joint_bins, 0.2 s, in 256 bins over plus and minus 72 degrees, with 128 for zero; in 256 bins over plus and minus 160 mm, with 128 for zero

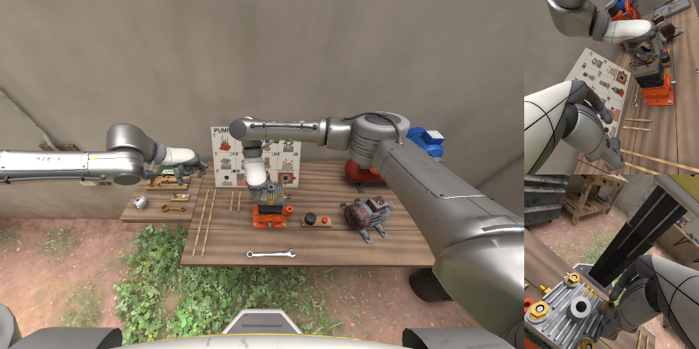R joints 77 21 -78 82 114 -96 -111, 528 7 220, 0 -1 -100, -99 -12 0, 5, tips 17 35 122, 19 66 123, 7 47 80, -11 43 71. L joints 65 80 -85 129 61 -32 24, 549 236 278, 0 0 -100, -61 79 0, 13, tips 16 -30 122, 18 -72 123, 7 -47 80, -11 -43 71. Torso joints 845. Base. Head 0 49. Camera 135 3 781, 66 0 -75, 0 -100 0

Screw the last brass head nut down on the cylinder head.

124 136 131 134 130 142 151 4 128 127 128 128 126 128 128 128 128 128 128 128 128 128 128 128 128 128 128 34 128 128 128 128 128 128 128 128 128 128 128 128 128 128 128 128 128 128
